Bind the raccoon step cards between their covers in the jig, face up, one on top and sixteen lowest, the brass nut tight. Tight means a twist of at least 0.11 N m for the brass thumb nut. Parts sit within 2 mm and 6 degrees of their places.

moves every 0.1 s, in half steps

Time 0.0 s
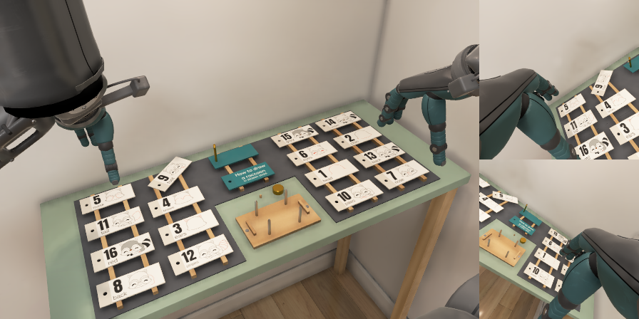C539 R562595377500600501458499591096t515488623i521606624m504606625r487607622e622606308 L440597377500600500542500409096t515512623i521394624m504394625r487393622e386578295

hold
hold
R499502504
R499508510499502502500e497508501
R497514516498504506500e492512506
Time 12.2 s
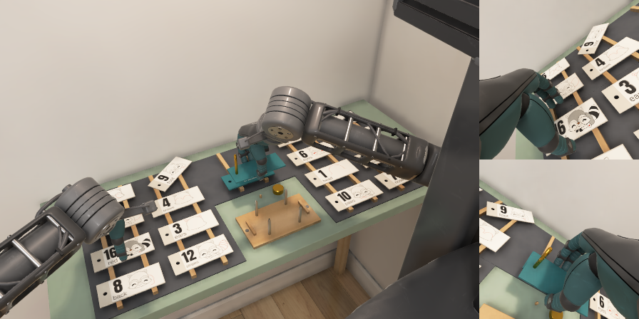C539 R500638414497600503459496591046t515515624i523577625m506577625r490542559e597618370 L432647375499600502542502409061t515491624i524415625m506415625r490460566e403592269

R543502402e549526484
R540512412
R532522432
R517530459
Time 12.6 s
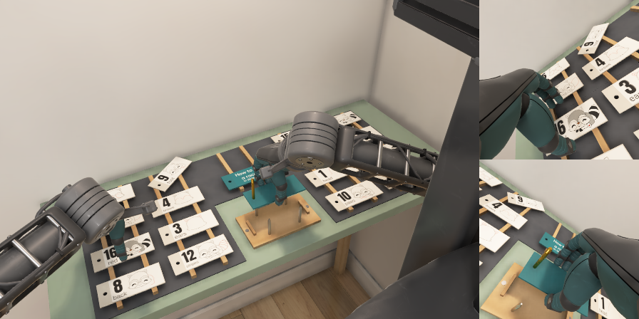C539 R508639396497600503459496591046t515515624i523577625m506577625r490542559e606623366 L433647375499600502542502409061t515491624i524415625m506415625r490460566e403592269

R507526483
R501514496
hold
hold
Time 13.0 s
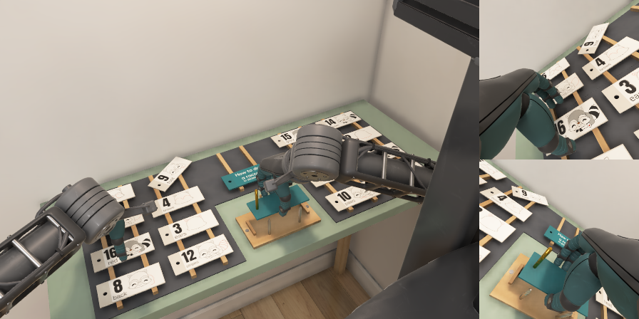C539 R509643394497600502459497591046t515515624i523577625m506577625r490542559e608625365 L432647375499600502542502409061t515491624i524415625m506415625r490460566e403592269

R499504502498498499500
R499506502497496501500
R499508502
R500508500
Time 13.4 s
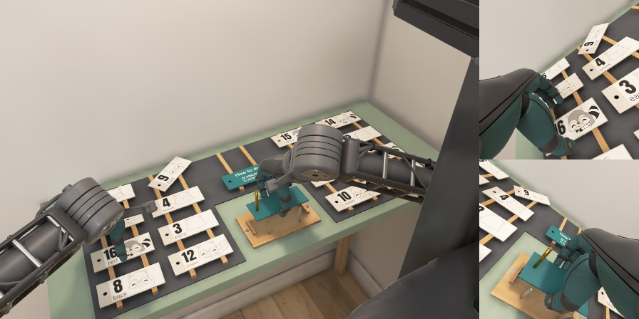C539 R509644394497600501458498591046t515515624i523577625m506577625r490542559e608625365 L433647375499600502542502409061t515491624i524415625m506415625r490460566e403592269

R500506500
hold
hold
R500510500t499506500m501497500 L499518502
R499518502 L497536503
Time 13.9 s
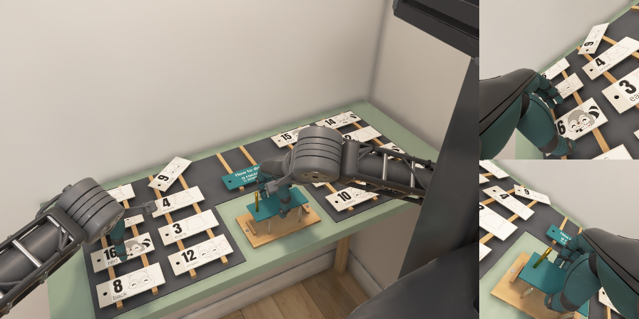C539 R509645394497600501458498591046t515515624i523577625m506577625r490542559e608626364 L432647375499600502542502409061t515491624i524415625m506415625r490460566e403592269

R500530500 L499544502
R500536500 L500534500503500499500
R500536500 L500518500e501500503
R500526500 Le499494502
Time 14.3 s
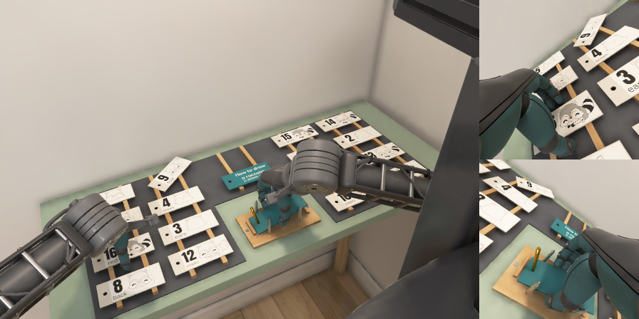C539 R509651395497600501458498591045t514516625i523575625m507577626r490542559e609628362 L432655375499600503542503409061t515491624i524415625m506415625r490460566e403594269

R500514500t500507499i500498500m500495499
R499506502t501506499i500497500m499497499
R499502502
hold
Rt501505500m500498500 Lt500494500i500506500m500506500
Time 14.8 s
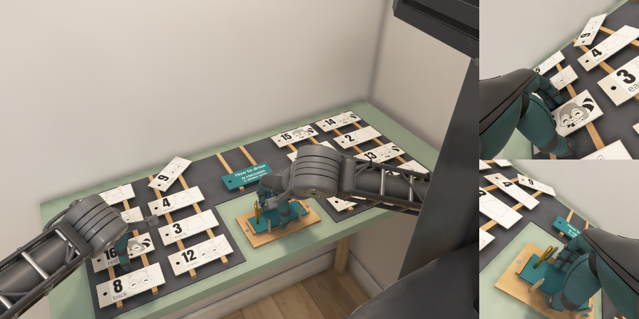C539 R509654394497600501458498591041t514517624i523572625m506574625r490542559e610628362 L432655375499600503542503409061t515491624i524415625m506415625r490460566e403594270

Rt500502500i500501500m500499500 Lt500488500i500512500m500512500
R499496502t500499500m500501500 Lt500488500m500512500
R499480502t500497500i500504500m500504500 Lt500498500i500501500m501500500r500500499
R499460502t500495500i500506500m500506500 Li500498500r500500498
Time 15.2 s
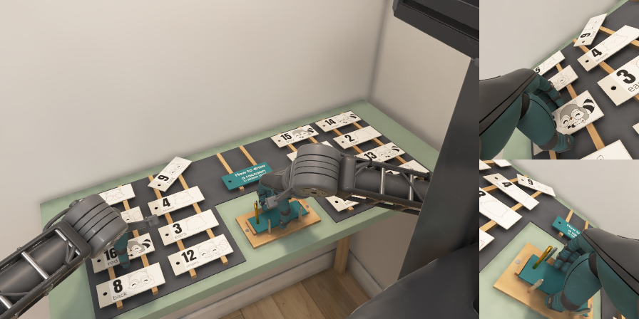C539 R509653394497600501458498591043t514515624i523573625m506574625r490542559e610628362 L432655375499600503542503409046t515485625i524424626m506423626r490460566e403594270

R501442504t501492500i500511500m500509500r500499503e494478519 Lm500498499
R503434516t501495500m500507500r500499505 L500502500t500497500i500501500m500501500
R511444545m500505500r500499505 Li500502500m500502500r500500499
R518464577r500499504 L500500500
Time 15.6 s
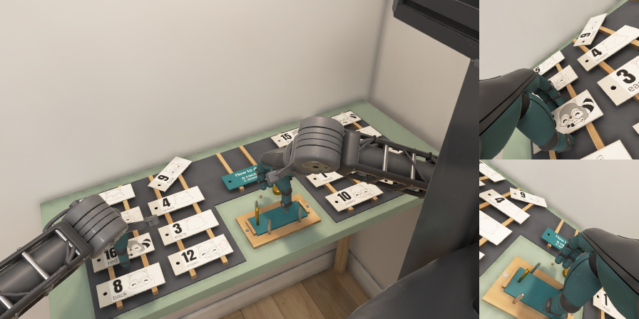C539 R510641398497600501458498591060t515509624i523584625m506584625r490541564e608623366 L432655375499600503542503409048t515484625i524422626m506421626r490460564e403594269

R525484600i501501500 L502486501
R528494611 L504472501
R529502616 L519458506
R529506616502502501500 L539454510
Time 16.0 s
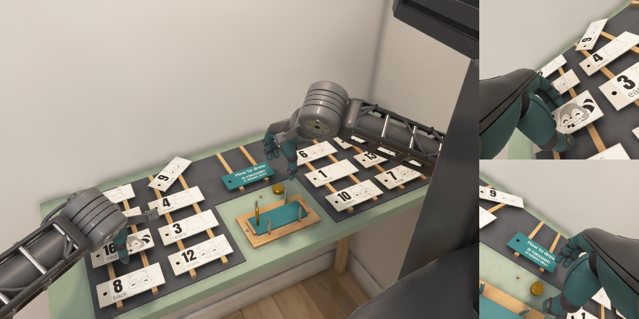C539 R514638417497600501458498591061t515508624i524584625m506585625r490540566e610619369 L433652375499600503542503409048t515485625i524422626m507421626r490460563e403593270

R531510615e498474514 L565460518
R531512615 L583470522
R531514615 L599478525
R527514613503502499500 L603480526
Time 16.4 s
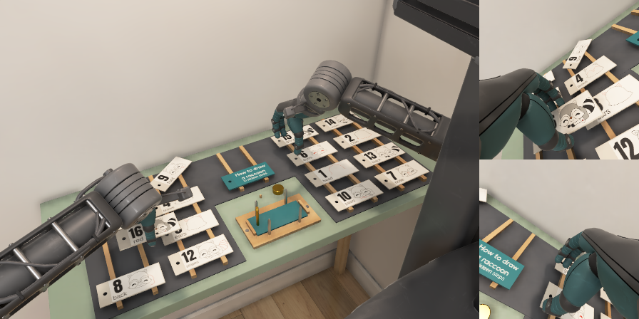C539 R520640440497600501458498591061t515508624i524584625m506585625r490540566e607613372 L447644379499600503542503409048t515485625i524422626m507422626r490460563e406596281

R526514611 L605480527e535518589
R526516605 L605480527e541512590
R520522577 L607480527e547512590
R512526548 L607482527e556512589
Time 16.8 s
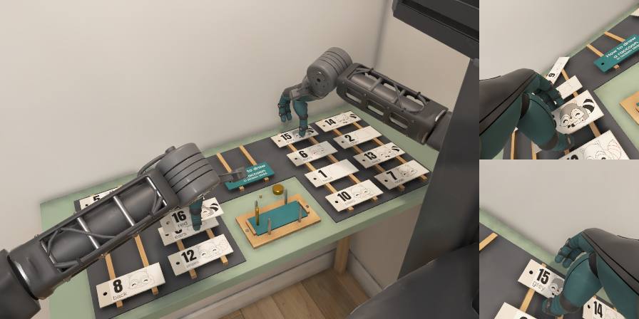C539 R525643462498600501459498591061t515509624i524585625m506585625r490540566e599608375 L468640384499600503542503409048t515485625i524422626m507422626r490460563e414599299

R504520520 L607488525e563512587
L607492525e569510582
L607496527e574510578
L605498527e576506572
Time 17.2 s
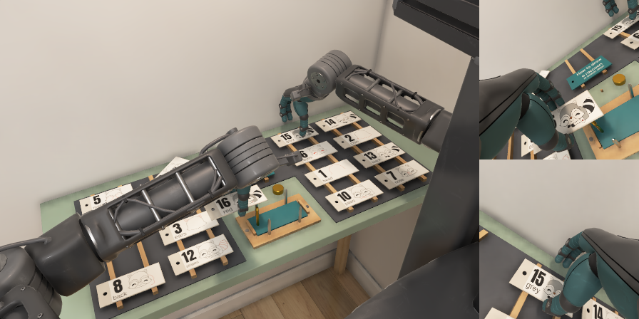C539 R526646466498600501459498591061t515508624i524585625m506585625r490540566e597607375 L492638391499600503542503409048t515485625i524422626m507422626r490460563e427601316

R501502498 L598504522
L586508521
L558516514
L533520508
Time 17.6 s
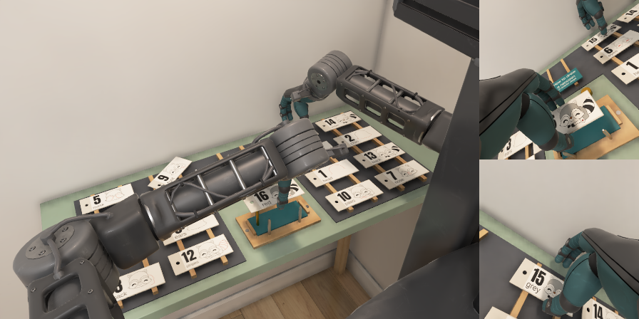C539 R527647466498600502459498591061t515508624i524585625m506585625r490540566e597607375 L510639395499600502542503409048t515485625i524422626m507422626r490460563e441603326

L511516504
L504506501t501498500
hold
hold
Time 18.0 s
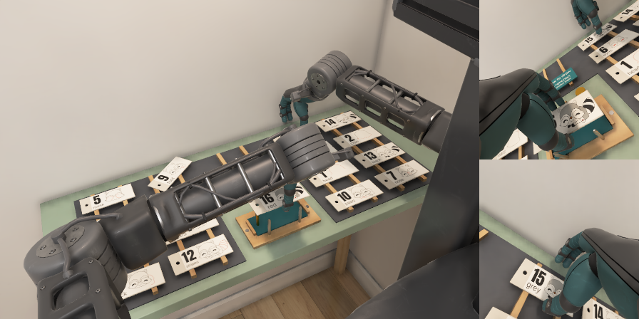C539 R526647466498600502459498591061t515508624i524585625m506585625r490540566e597608375 L511641395499600503542503409048t515485625i524422626m507422626r490460563e442604327

L500504500
L498508499
L498510499
L500508500
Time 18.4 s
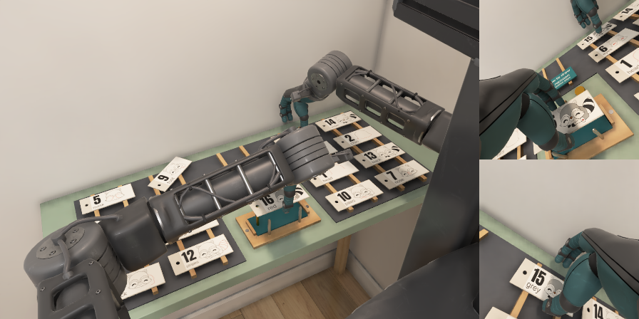C539 R526647466498600502459498591061t515508624i524585625m506585625r490540566e597608375 L511643395499600503542503409048t516485625i524422626m507422626r490460563e442604326

L500506500
hold
hold
hold
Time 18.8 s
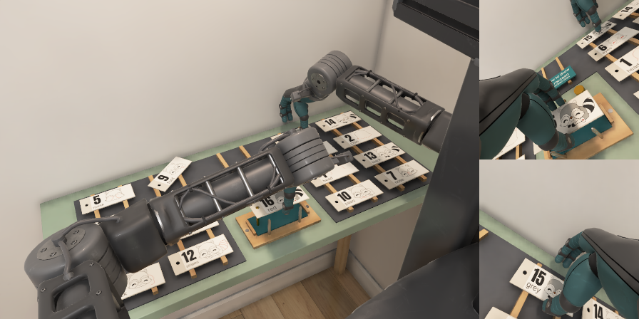C539 R526647466498600502459498591061t515508624i524585625m506585625r490540566e597608375 L511643395499600503542503409048t516485625i524422626m507422626r490460563e442605326

R499520502 L500506500501500498500
R500538500 L498514499501500496500
R501544498 L499524497501500496500
R501532498502500501500 L499530497501500496500
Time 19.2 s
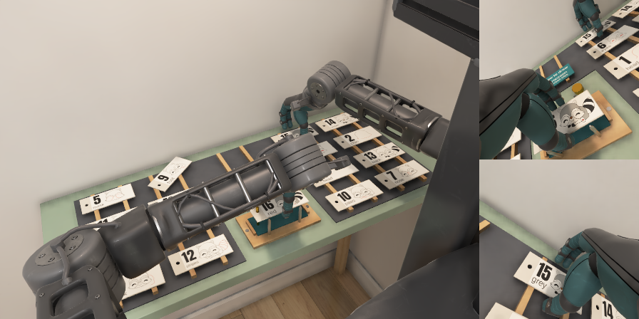C539 R527652466498600501459498591061t515508624i524585625m506585625r490540566e597609374 L511646395501600503542502409048t516485625i524422626m507422626r490460563e441606325

R499516502 L500536500
L499538502
L500532500e501504498
R500500500 L500522500e499502497
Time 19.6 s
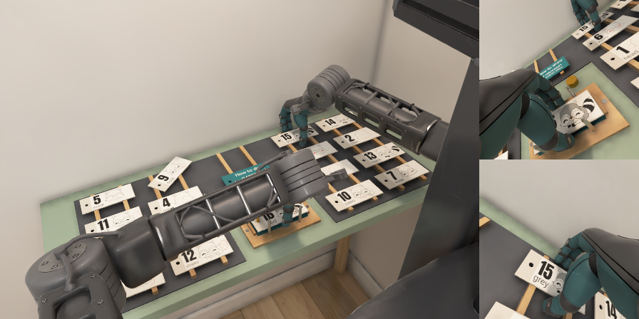C539 R526654466497600502459497591061t515508624i524585625m506585625r490540566e597610374 L511653395502600504542502409048t516485625i524422626m507422626r490460563e441609324

L500510500
hold
L498502499
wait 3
R498500499
hold
hold
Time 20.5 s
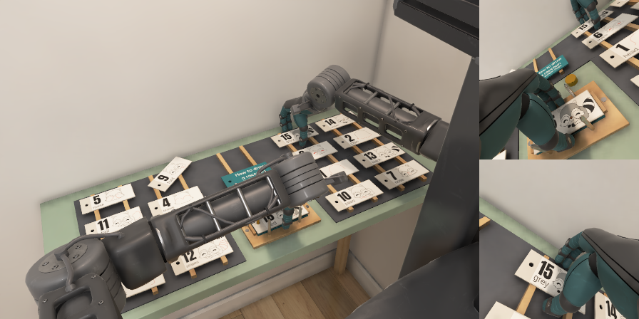C539 R526655466497600502459497591061t515508624i524585625m506585625r490540566e597610374 L511654395502600504542502409048t516485625i524422626m507422626r490460563e441609323

Rt500512500i500488500m500488500 L500498500t500499500i500501500
L500494500t501500500i500501500m500501500
Rt500506500i500494500m500493500 L499480502t500502500i500498500m500498500
Rt500501500i499501500m500502500r500500499 L500466500t500504500i500495500m500495500
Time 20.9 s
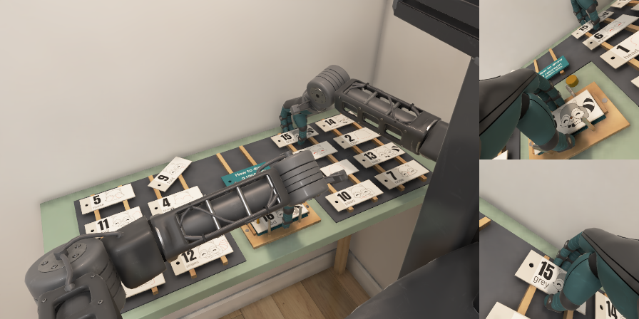C539 R526655466497600502459497591047t515514625i524576625m506576625r490540566e596610374 L511653395502600504542502409049t516486625i524422626m507422626r490460563e441609324

L498448499t499507500i500493500m500493500
R500502500r500500498 L491438495t499505500m500495500r500500502
Rt501502500i500498500m500499500 L466442481
R500498500 L440462464499500502500r500500502e444476470
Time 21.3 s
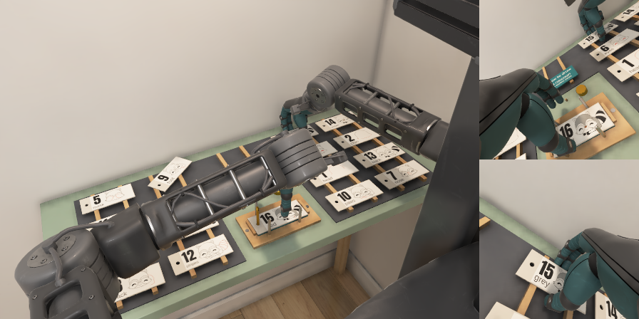C539 R526655466497600502459497591048t515515625i523578625m506579625r490540564e596610374 L509642394502600504542502409061t515491625i524415626m507415626r490460565e438605323

R499486497m500498500 L416484453
R497470495t500503500 L407498448497498503500
R495456482 L406510445
R491454462 L406516445
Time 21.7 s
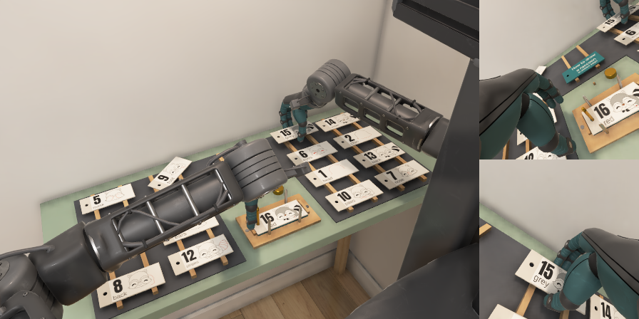C539 R526649465497600503459497591047t515515625i524577625m506578625r490540564e598610374 L491640383501600503543503410062t515492625i524415626m507415626r490460566e423603311

R486462433e539510496 L409522444499498502500e433488412
R478472409e543516490 L414526448499498504500e443484415
R475476398 L438528464
R475478394 L463530478
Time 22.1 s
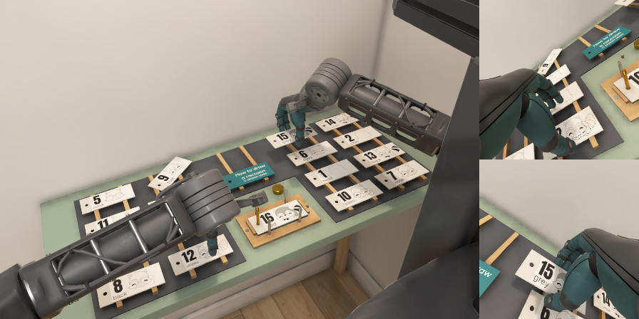C539 R522643448497600503459496591047t515515625i524577625m506578625r490540564e606613372 L474645373499600503543503410062t515492625i524415626m507415626r490460566e412601294

R475478392 L484518491
R473478391
R473482391498502499500
R473484391e502514492
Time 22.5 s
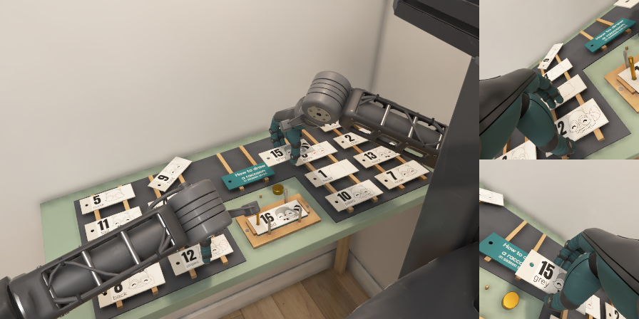C539 R517638426497600503460496592047t515515625i524577625m506578625r490540564e610617369 L472647372499600502543503410062t515492625i524415626m507415626r490460566e411601291

R475492387t499502499e498514493
R474496389
R474502395
R478506409
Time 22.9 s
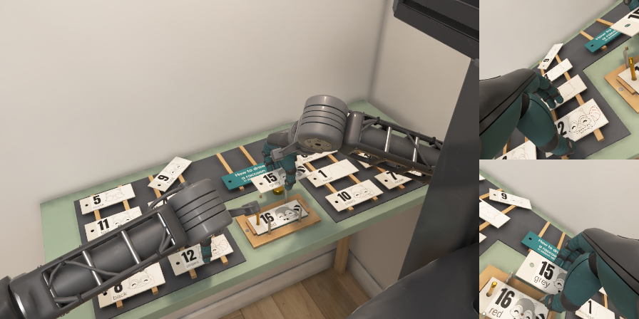C539 R512637404497600503460496592048t514515624i524577625m506578625r490540564e609621367 L472647372499600502544503410062t515492625i524415626m507415626r490460566e411601291

R486514437
R492520464
R496516486
hold
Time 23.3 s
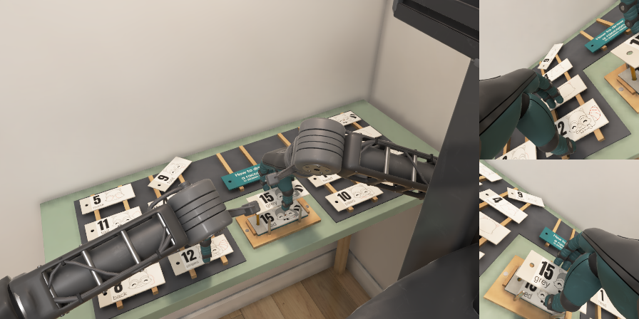C539 R510641395497600503460496592048t514515624i524577625m506578625r490540564e608624365 L472647372499600502544503410062t515492625i524415626m507415626r490460566e411601291

hold
hold
R500504500
R499508497501500503500
R499512497
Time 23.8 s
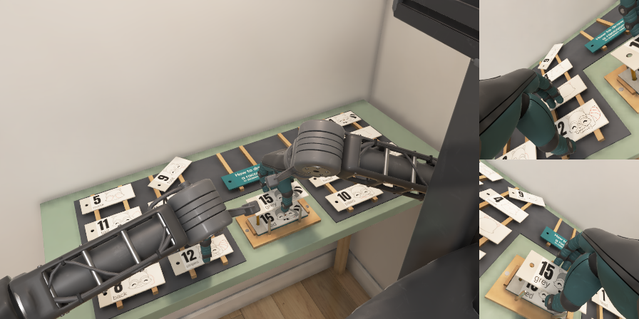C539 R510641395497600503460496592048t514515624i524577625m506578625r490540564e608625365 L472647372499600502544503410062t515492625i524415626m507415626r490460566e411601291

R501510498
R500506500
hold
hold
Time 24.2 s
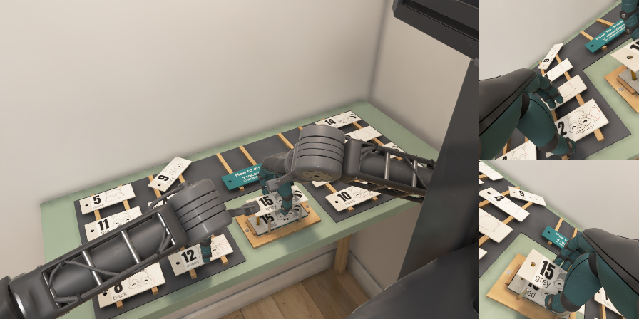C539 R510643395496600503460496592048t514515624i524577625m506578626r490540564e609625365 L472647372499600502544503410062t515492625i524415626m507415626r490460566e411601291

R500500500t501503500
hold
R500496500
R500490500
R499488502
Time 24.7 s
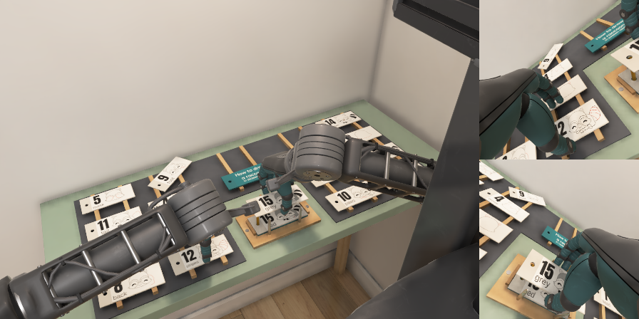C539 R510642395496600503460496592047t514515624i524577625m506578626r490540564e608625365 L472647372499600502544503410062t515492625i524415626m507415626r490460566e411601291

R501492503
hold
hold
hold
R501502498501500498500
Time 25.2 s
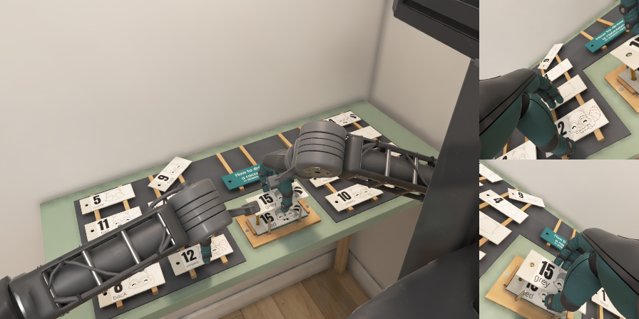C539 R510641395496600503460496592047t514515624i524577625m506578626r490540564e608625365 L472647372499600502544503410062t515492625i524415626m507415626r490460566e411601291

R501506498501498496500
R501508498
R500508500
R500506500
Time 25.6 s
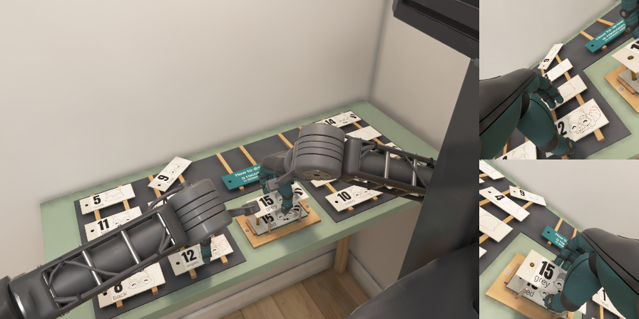C539 R510642395498600504460496591047t514515624i524577625m506578626r490540564e608625365 L472647372499600502544503410062t515492625i524415626m507415626r490460566e411601291

hold
hold
hold
R500506500
R499514502
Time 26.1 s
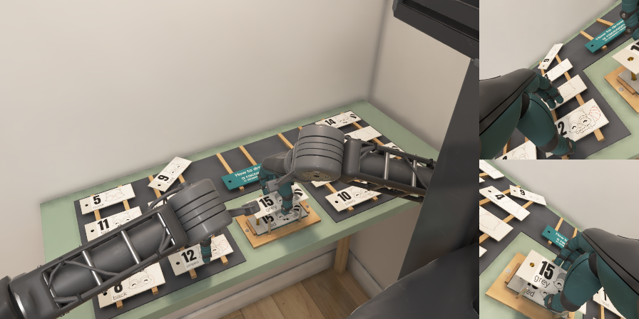C539 R510643395498600504460496591047t514515624i524577625m506578626r490540564e608625365 L472647372499600502544503410062t515492625i524415626m507415626r490460566e411601291

R500526500
R500530500
R500536500e510506495
R500536500
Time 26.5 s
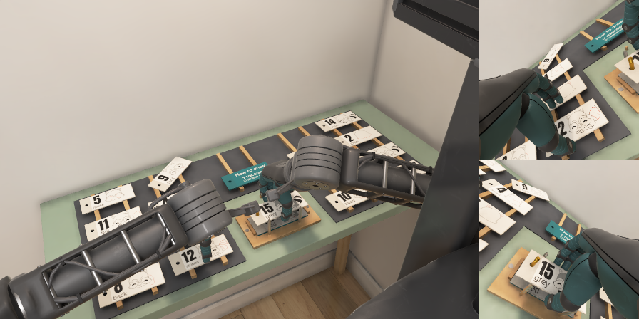C539 R510649395498600504459496591047t514515624i524577625m506578626r490540564e610627363 L472647372499600502544503410062t515492625i524415626m507415626r490460566e411601291

R500530500
R501522498 L500500500
R500512500
hold
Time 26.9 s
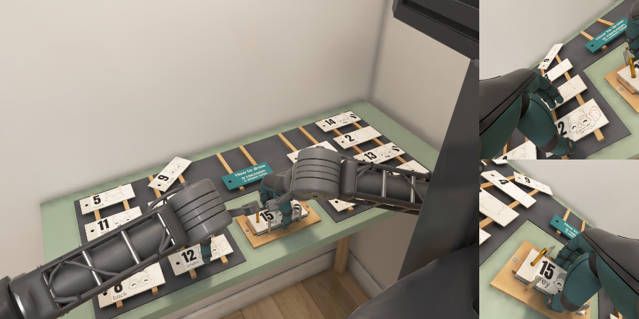C539 R510654395498600504460496591047t515515624i524577625m506578626r490540564e611628362 L472647372499600502544503410062t515492625i524415626m507415626r490460566e411601291

hold
hold
R500498500t500501500i500499500
R500494500t500499500i500499500m500499500
R500478500t500498500i500502500m500502500
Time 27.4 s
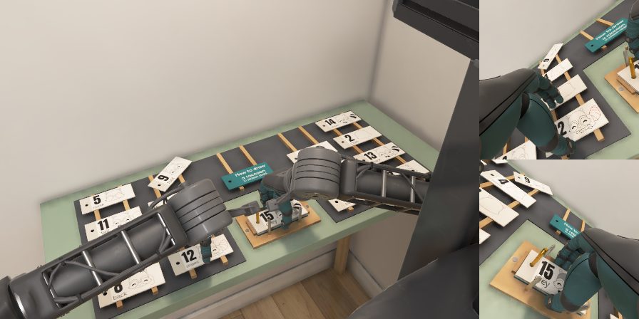C539 R510653395498600504460496591048t514514624i524577625m506578626r490540564e610628362 L472647372499600502544503410062t515492625i524415626m507415626r490460566e411601291

R499462502t500496500i500505500m500505500
R501442504t500494500i500508500m500507500r500500501
R506434514t500496500i500506500
R522444543i500503500r500500502
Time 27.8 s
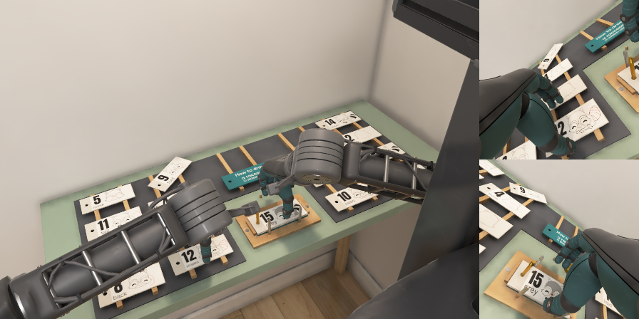C539 R510645395498600504460496591058t514510624i524583625m506583626r490540564e609625365 L472647372499600502544503410062t515492625i524415626m507415626r490460566e411601291

R539464571t501500500
R553486592e543472509
R559496600
R559504605
